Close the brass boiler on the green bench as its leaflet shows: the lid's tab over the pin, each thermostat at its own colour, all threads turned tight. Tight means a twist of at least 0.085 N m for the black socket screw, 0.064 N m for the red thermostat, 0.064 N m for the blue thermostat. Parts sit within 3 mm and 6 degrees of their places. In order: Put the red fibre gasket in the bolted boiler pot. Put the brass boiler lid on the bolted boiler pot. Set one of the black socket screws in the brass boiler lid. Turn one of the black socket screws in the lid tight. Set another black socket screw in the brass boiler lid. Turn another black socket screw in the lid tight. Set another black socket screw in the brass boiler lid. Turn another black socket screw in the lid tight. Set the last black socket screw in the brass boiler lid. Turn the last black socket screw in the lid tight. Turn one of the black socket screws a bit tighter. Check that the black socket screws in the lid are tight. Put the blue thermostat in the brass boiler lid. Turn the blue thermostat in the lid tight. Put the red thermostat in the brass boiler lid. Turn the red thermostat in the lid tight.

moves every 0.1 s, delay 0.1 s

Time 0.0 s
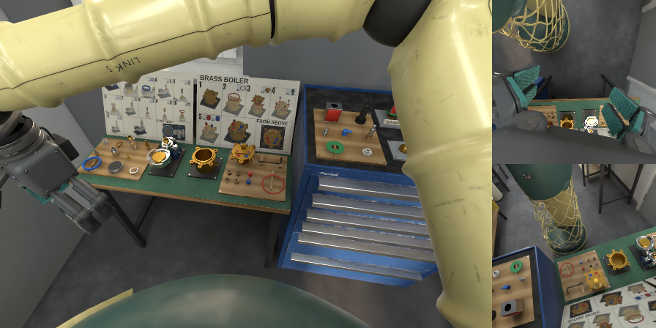C549 R425590304499600500412499547112e542514321

hold
B500500505
B500500518
B500500534
R498500499 B500500549
Re498496498 B500500560
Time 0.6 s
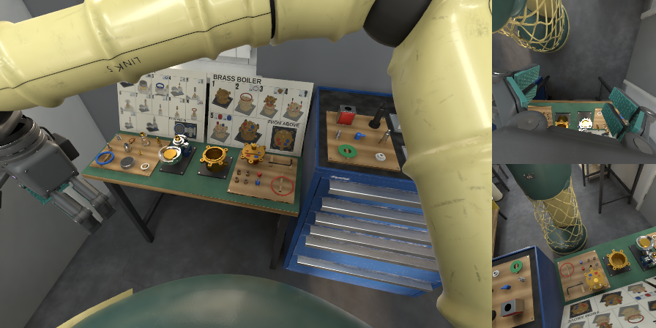C549 R425590304499600500412499547112e544514320

B500500566
B500500567
B500500563
R500500500 B500500553
B500500540
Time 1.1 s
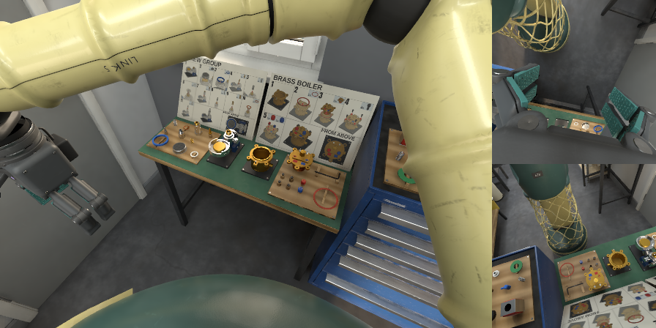C549 R424590304500600500412500547112e544513319

R501500500 B500500522
hold
hold
R501500500
hold
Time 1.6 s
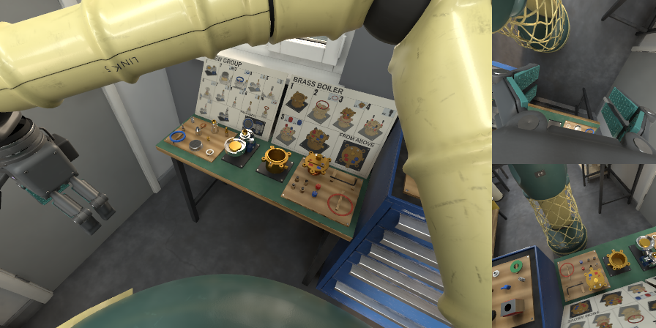C549 R424590304499600500412499547112e542513320

hold
hold
R508503503500500500485
R518506507
R530510512
R539513516
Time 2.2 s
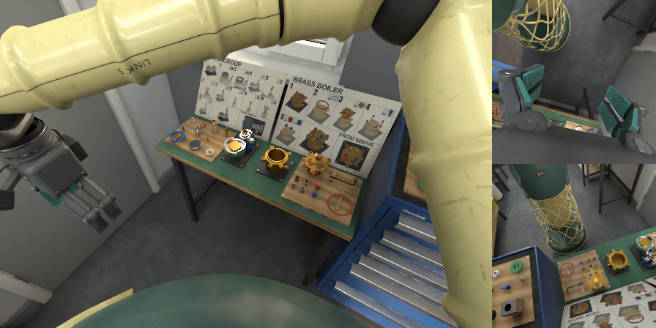C549 R428592306500600500412500547097e546514321

R544516518500501500500
R546517518
R547517518
R547516518
R547516519500501499500
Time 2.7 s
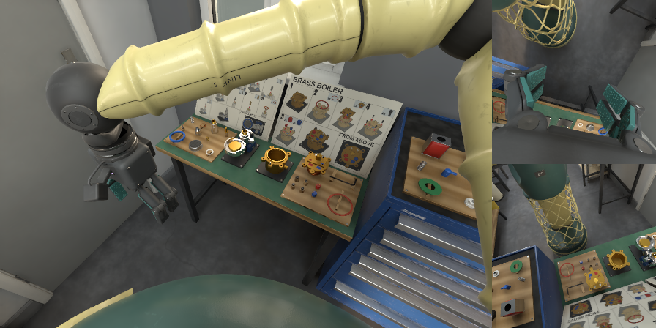C549 R452600315499600500412499548097e570519322

R547517519
R546517518
R546516519
R546516518500501500500
R547517519
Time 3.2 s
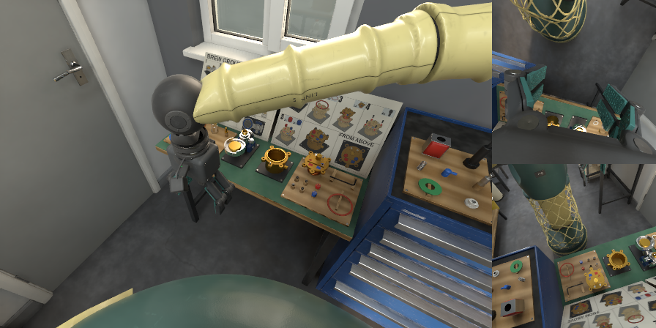C549 R477610325499600500413499549097e595526318

R547517518
R546516518
R546516519500501499500
R546517519
R547517519
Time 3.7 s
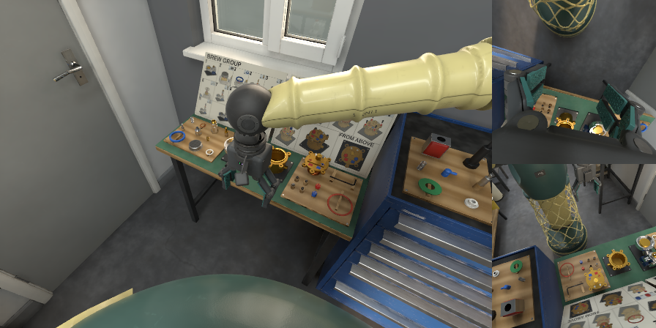C549 R503619335499600500413499550097e618534309

R547517519
R546516518500501499500
R546517518
R546516519
R546516519
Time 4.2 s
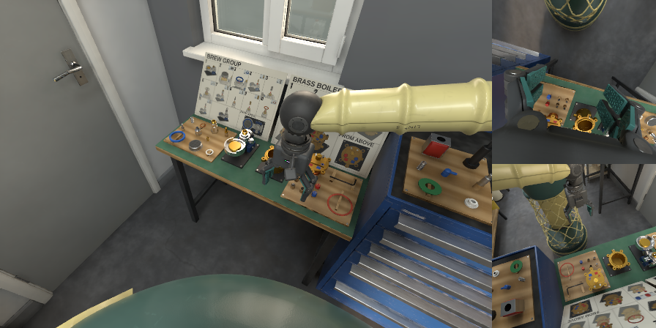C549 R529629345499600499414500551097e636541298

R546517519
R545517518501501499500e522515481
R546518518
R546519518500501500500
R544521518500501500500
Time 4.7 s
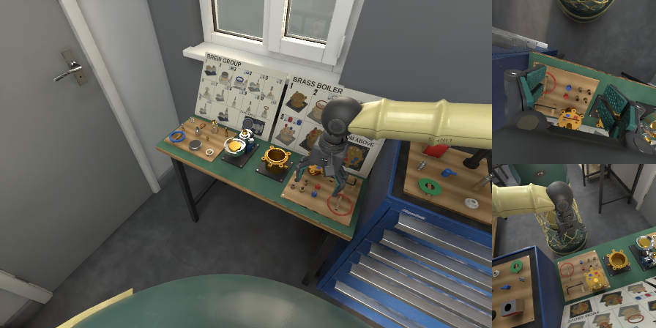C549 R555638355500600500414500551097e648549287

R541525517
R536530515
R528533511
R516528507
R506521503e501513501
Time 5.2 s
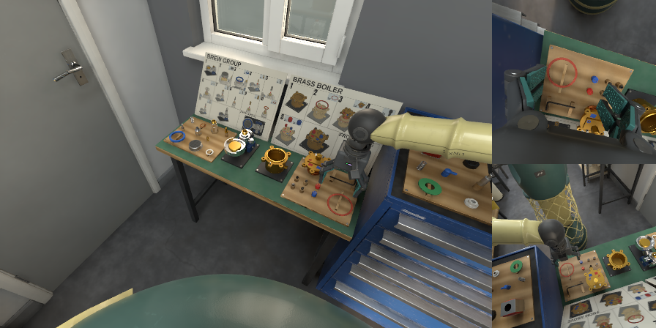C549 R576653363499600499415500552097e655558281

R500510501e501507500
R499503500e500504501
hold
hold
hold
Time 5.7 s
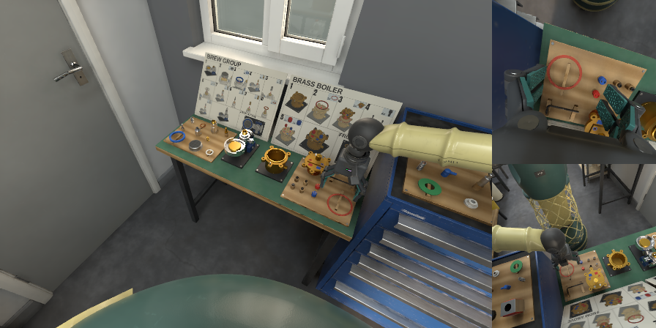C549 R577659364500600500415500552097e655562281

hold
R499499500
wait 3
Re498491501
Re493480505
R499499500e490471506
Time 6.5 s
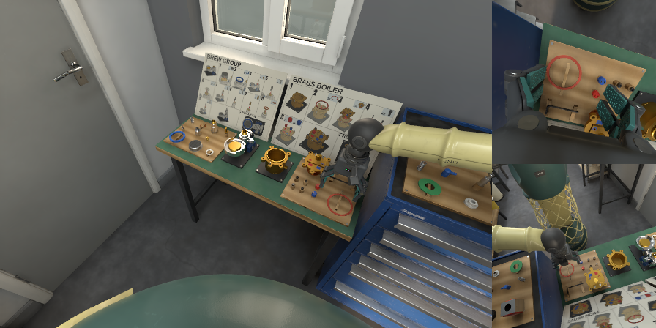C549 R577659364500600500415500552097e654561282

Re488469507
Re487469507
Re486469507
Re484469507
Re483470507
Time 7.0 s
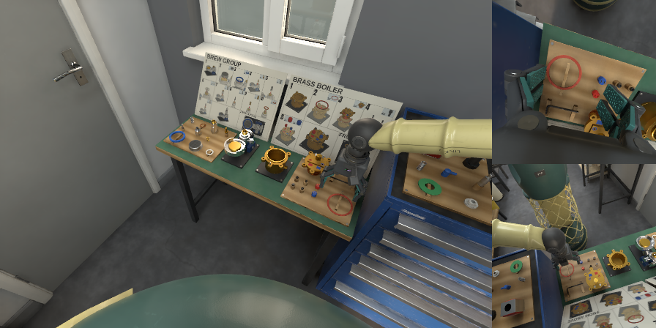C549 R577659364500600500415500552097e648545285

Re484475507
hold
hold
hold
hold
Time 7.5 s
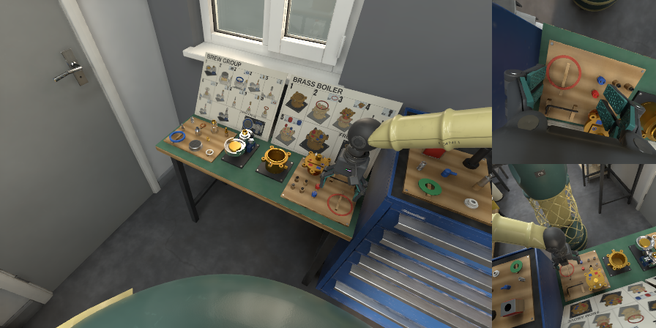C549 R577659364500600500415500552097e642535288

hold
R503509498
R508519497
R511529496
R512534496
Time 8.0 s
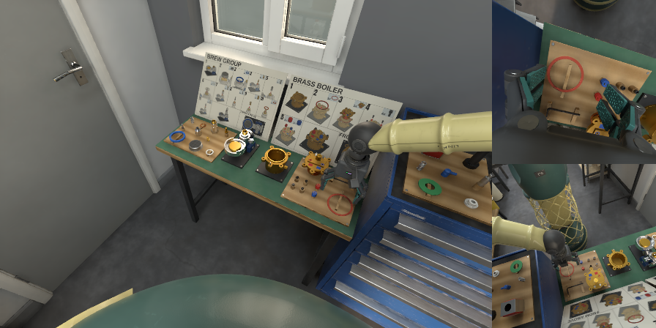C549 R579663363500600500415500552097e643537288

R509530496
R506522497
R502516499
R500513500
R500508500
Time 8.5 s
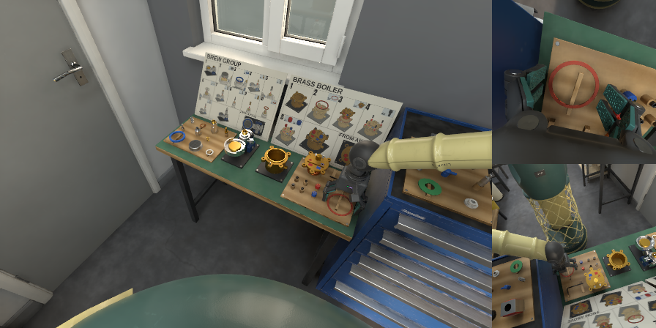C549 R583677362500600500415500552097e645545290

hold
hold
R499499500500500500486
R499500500
hold
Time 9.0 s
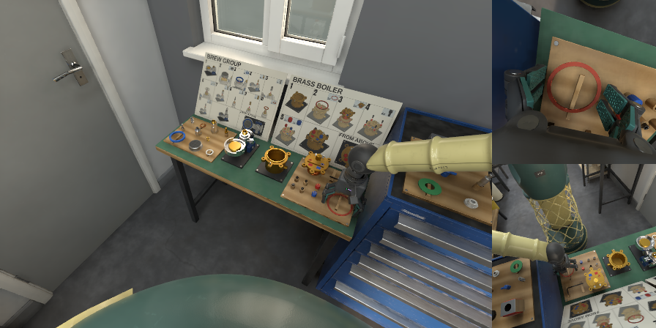C549 R583679362500600500415500552097e644547291

hold
R500500500
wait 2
R500491500
R499480501
R496467504
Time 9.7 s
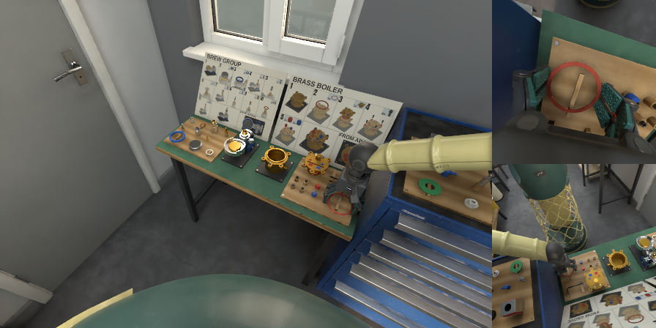C549 R583677362500600500415500552088e644546290

R490461508
R478468519
R468479528e473490524
R462488534e468497531
R461491536
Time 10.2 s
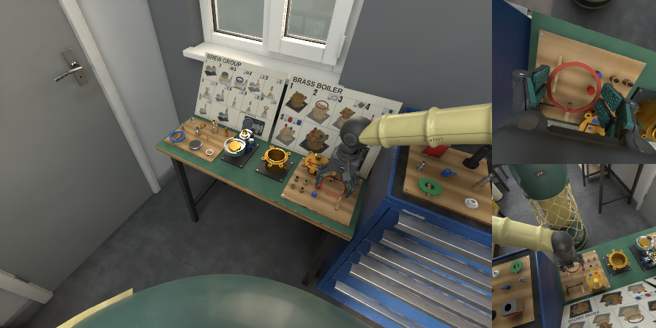C549 R572661371500600500415500552088e639537293

R461493535
R461494534
R461493535
R460492535
R459493535
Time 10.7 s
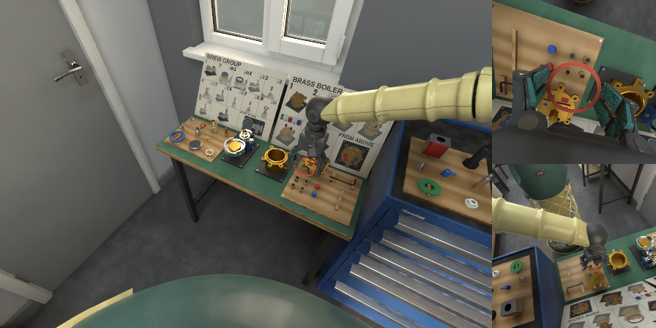C549 R551657391500600499415500552088e621541309

R460493534
R464494533e462506521
R467495529e464507519
R477502520
R489509510
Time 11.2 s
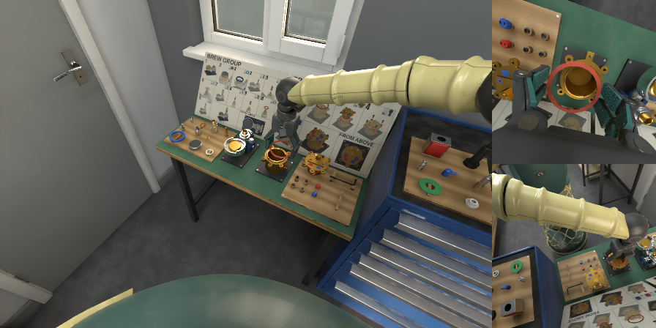C549 R532654408500600499415500552088e601545322

R497508504
R499503501
hold
hold
R501500500
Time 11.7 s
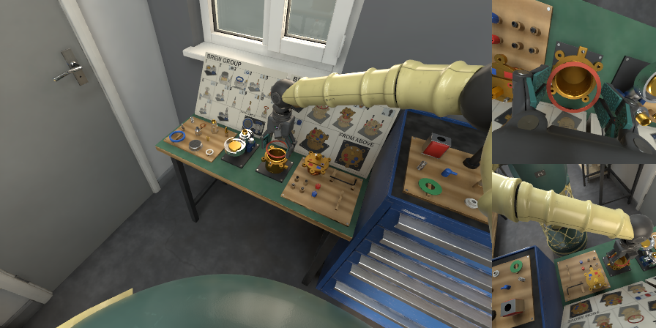C549 R530656410500600500415500552088e598548324

hold
R501500500
R501500499
hold
hold
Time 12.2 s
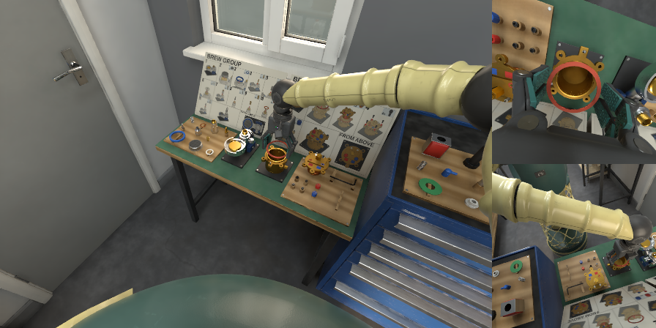C549 R530656410500600500415500552088e598548324

R500500500
hold
R499503500
R498508498
R497512497
R498511498
R499509499
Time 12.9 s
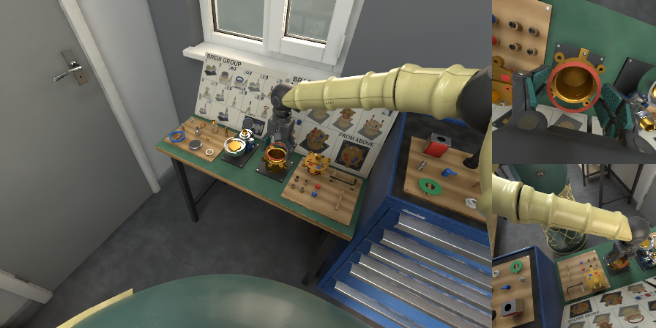C549 R530660409500600500415500552088e598550325

R500508500
R500507500500500500510
R500504500500500500509
hold
hold
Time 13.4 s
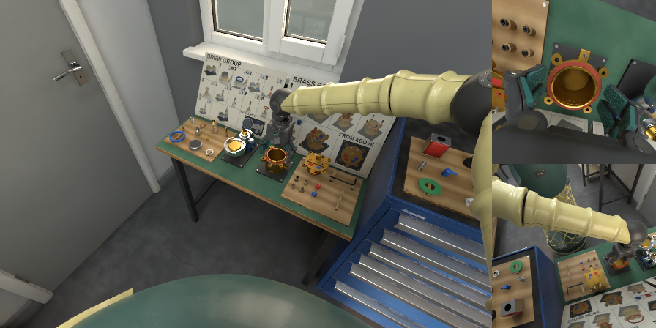C549 R530664409500600500415500552098e597553325

hold
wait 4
R499499500
hold
hold
hold
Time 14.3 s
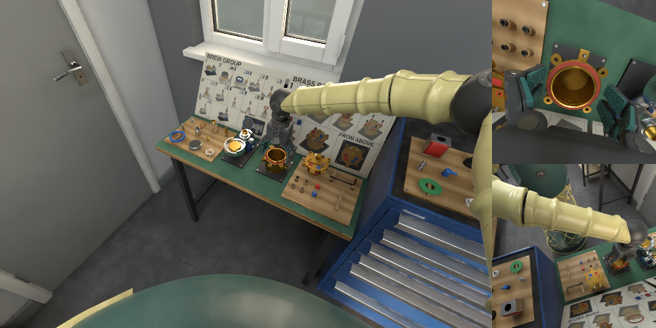C549 R529663409500600500415500552097e597552325

R500492499
R503483499500500500463
R515477497
R528477495
R540480494e527482483
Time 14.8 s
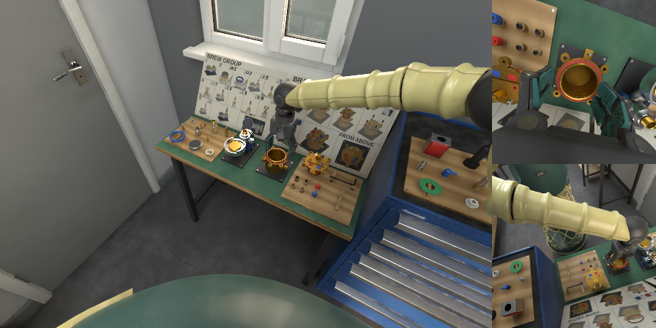C549 R534656408500600500415500552065e600549323

R545484493500500500500e530485481
R546485492
R547486492
R546487492
R540490493
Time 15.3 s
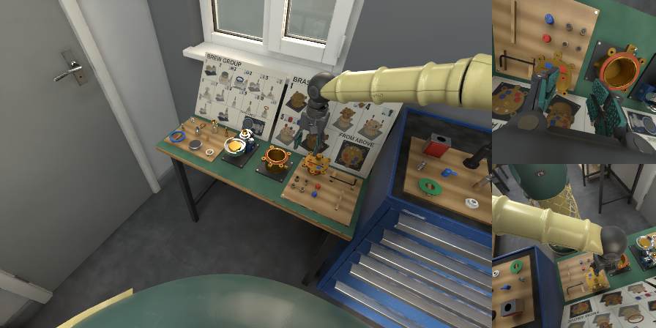C549 R558648404500600500415500552060e617542313

R527498495
R514507498
R505508500
hold
hold
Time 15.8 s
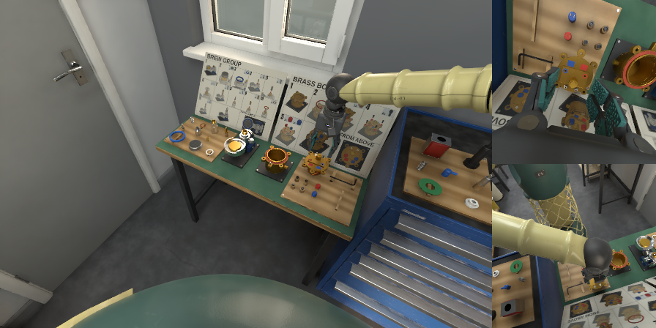C549 R569648402500600500415500552060e625542307

hold
R499508499500500500474
R498517499
R498522499
R498521500e495508506
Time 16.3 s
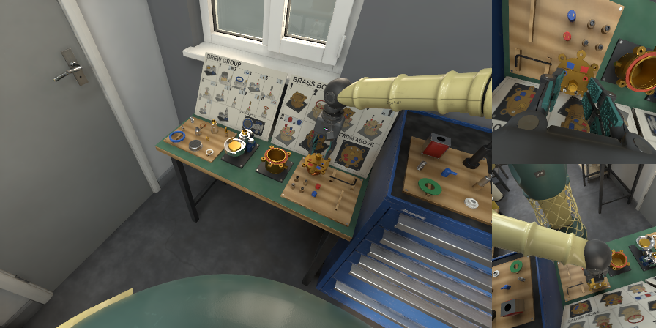C549 R568653402500600500415500552035e624544308

R499519500e496507505
R500514500
R500508500
R500503500
hold
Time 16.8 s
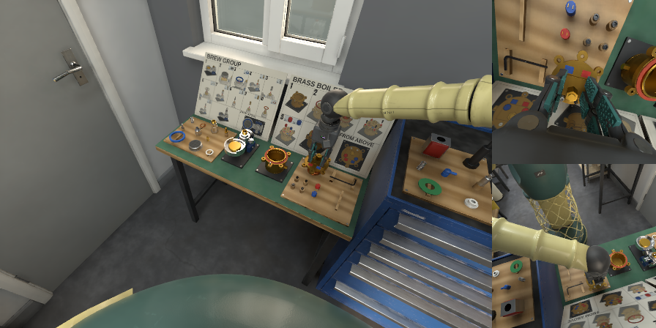C549 R568661402500600500415500552034e623548310

R500500499500500499466
hold
hold
hold
hold
hold
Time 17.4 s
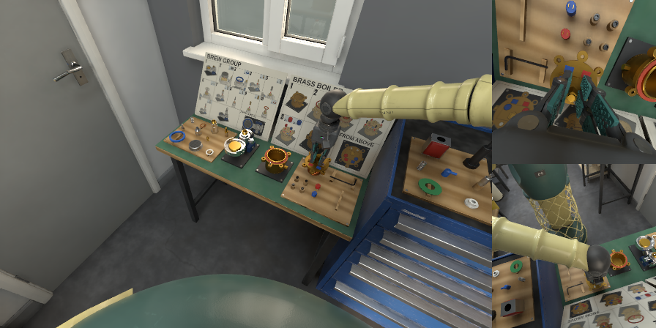C549 R568661402501600500415501552019e623548310

R500490500
R498479500
R492465502
R482457503
R467464505500500500500
R454477507
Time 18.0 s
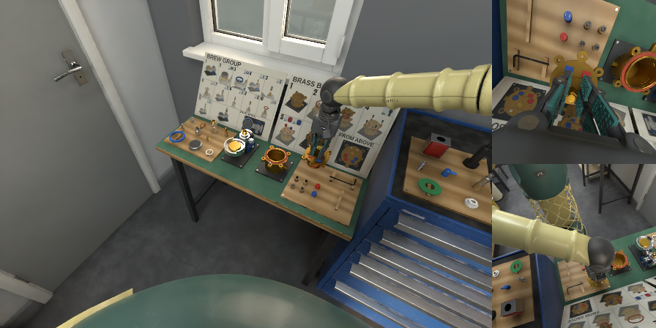C549 R564648402500600500415500552019e621541309

R448486509
R448489508e465494518
R450489507e466495516
R454491507e469498514
R468499505e478502511
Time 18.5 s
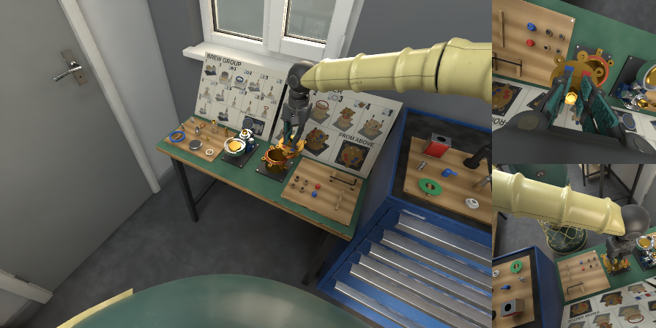C549 R538640406501600499415501552019e605538318

R483507502e488504507
R494505501
R499500500
hold
hold
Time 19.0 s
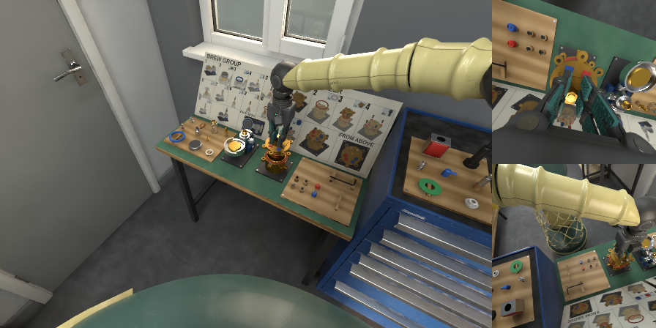C549 R529642408500600500415500552019e598539321

hold
R501498499
R501502499
R501509500
R500515500
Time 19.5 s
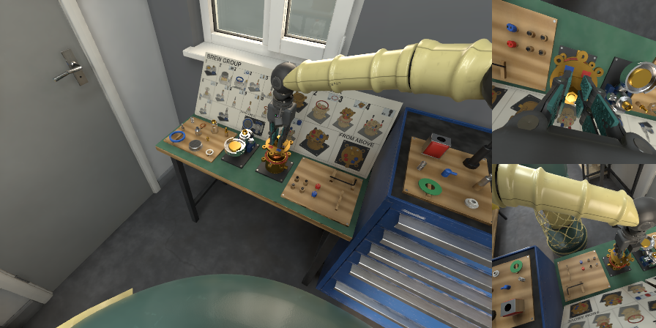C549 R529644408500600500415500552019e598540322

R500517499
R500515499
R500511499
R499507499
R499505499
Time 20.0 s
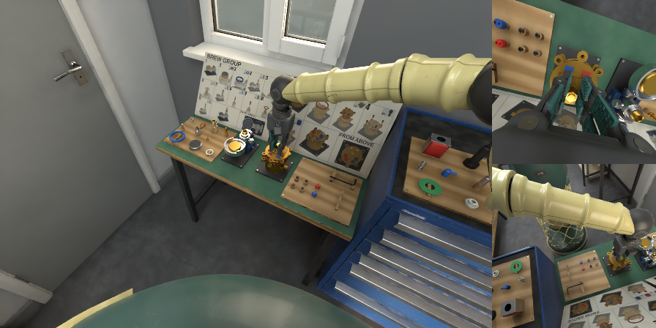C549 R529653408500600500415500552019e598545323

R500505500
R500506500
R500505500
hold
hold
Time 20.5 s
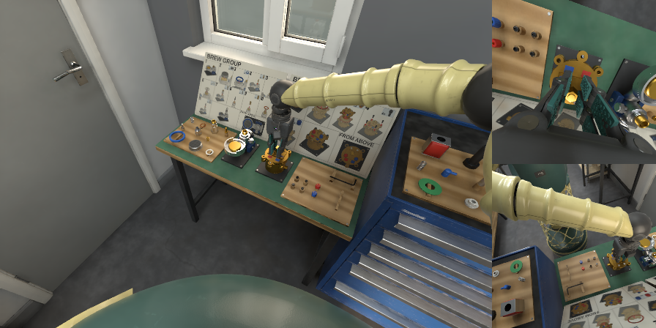C549 R529656408500600500415501552019e598548324

R500498500
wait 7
R500500500500500500511
hold
hold
hold
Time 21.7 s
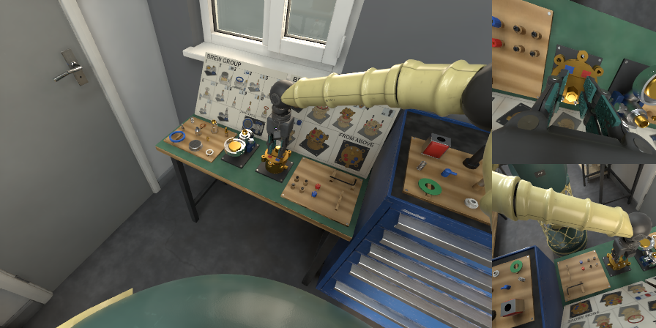C549 R529656408500600500415501552030e598548324

R500498499
R500490499
R500482497500501499500
R503476489500507499503
R506475481500515500500
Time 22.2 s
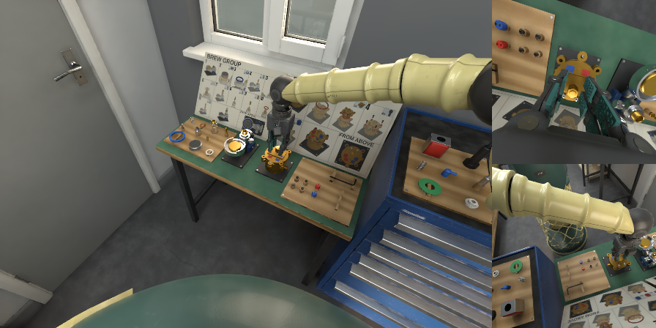C549 R529651407501600500416501554030e598545323

R510483472500524501500
R513494465500530500500e515470482
R513501464500533500500
R512506466500533500500
R511515470500529501500
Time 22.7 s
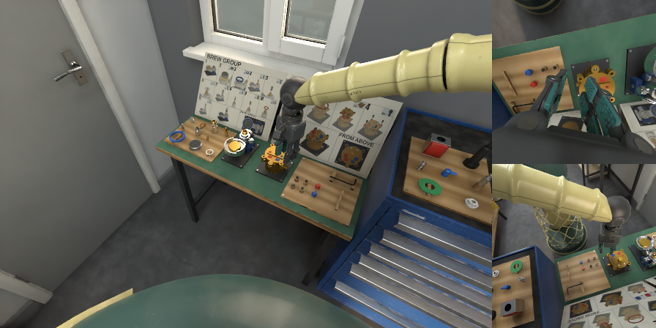C549 R535646390501600501452500588033e606530315

R510524475499522501500
R506535484499512500500e499507504
R502540491e495515509
R500534496e496517509
R501522499
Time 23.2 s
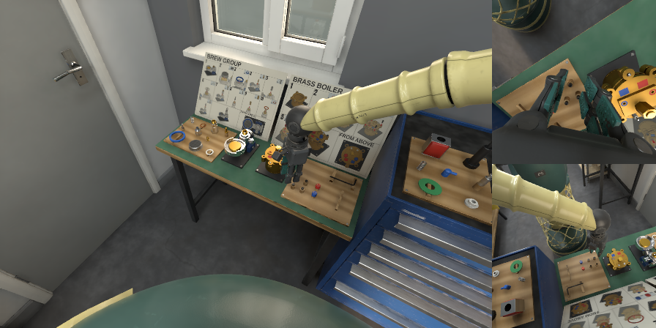C549 R538662380500600500478500597033e607530314

R501509500
hold
R499500500
hold
R500501500500500500485
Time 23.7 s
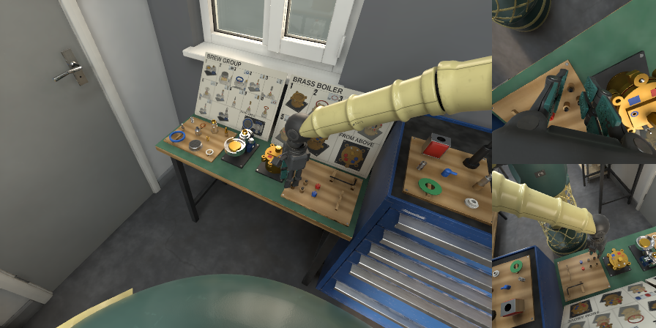C549 R538666381500600500477500597033e606534316

R500507499
R499513499
R499514499
R500512500
hold
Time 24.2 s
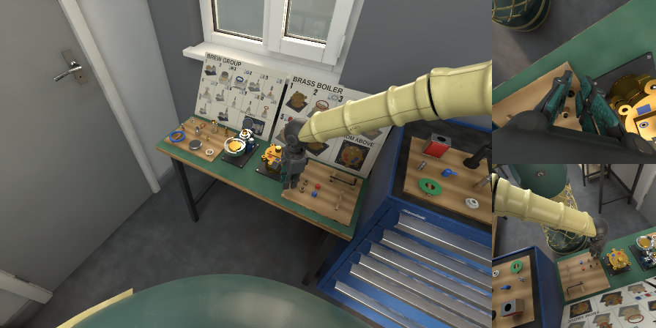C549 R538671380500600500477500597018e606537317

R500502499
R499500499501500500482
R499500500
R500499500500500500500
R500500500
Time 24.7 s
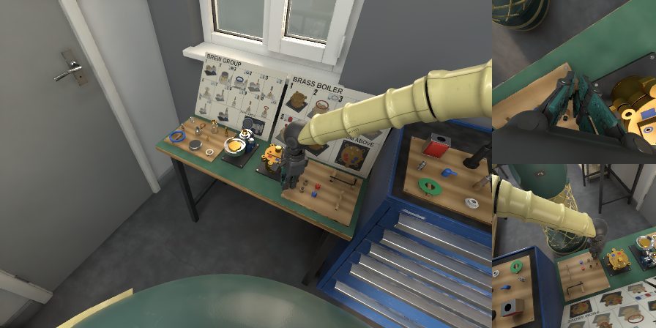C549 R538673380500600501478499597009e605537318

R500500500
hold
hold
R500499500
R500492500
R500482500
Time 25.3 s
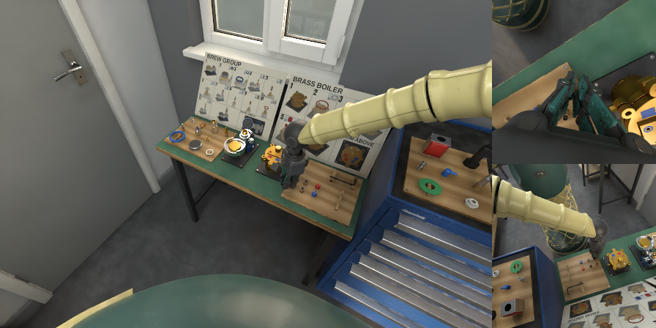C549 R538672380500600500478500597008e606537317

R500469500e504481491
R500460500e504475488
R499453501e505474486
R498453504499501500500e503476487
R494462517499509500500
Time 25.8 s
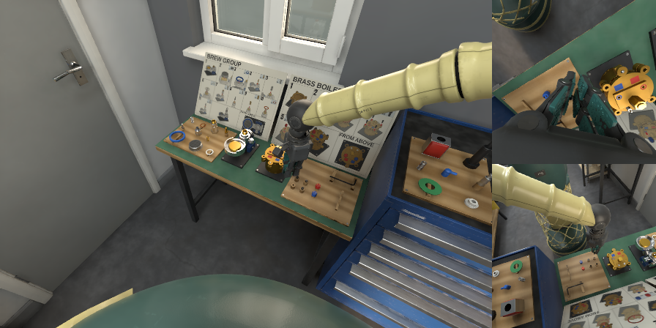C549 R538652381500600501478499597008e608527312

R488473531500517500500
R483487541500521500500
R482496546500524500500
R483500547501525500500
R482501547501525500500e462514521
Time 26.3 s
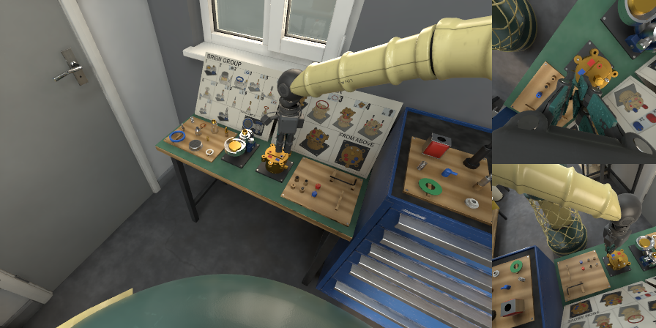C549 R531642400500600499513501599008e598525316

R482502546501525500500
R482505545501525499500
R486516537501520499500
R490525527502513500500
R495526514502506500500
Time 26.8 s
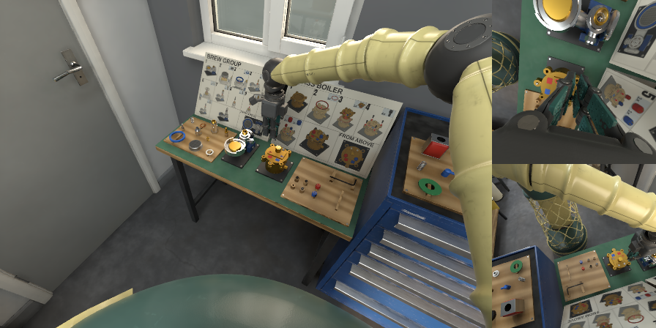C549 R523647422500600499552501585008e578537327

R499519504
R500511500
hold
hold
hold
hold
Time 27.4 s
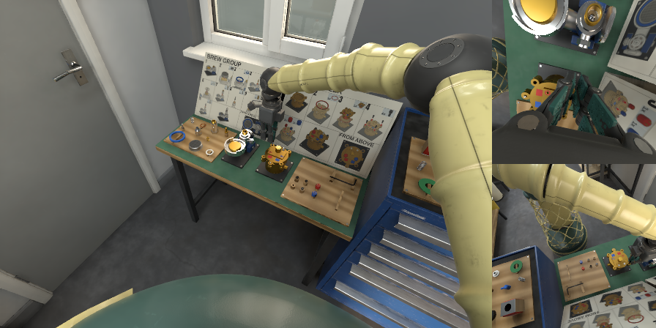C549 R522654425500600500555500584008e575544330

hold
R501500500
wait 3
R500500499
R500501499
R500502499
R499504499
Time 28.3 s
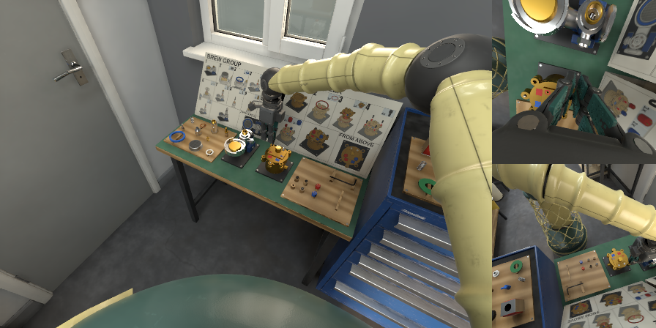C549 R522654424500600500555500584008e575544330

R499506499
R500506500
R500508500
R500500500500500500500
hold
